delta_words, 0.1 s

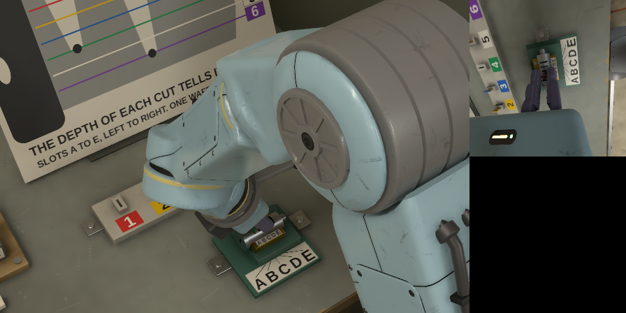R 49 709 496, 41 87 28, 55 1 -83, 11. Camera 770, 2 77 64, 100 -3 0

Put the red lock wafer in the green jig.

R down 4 close 11
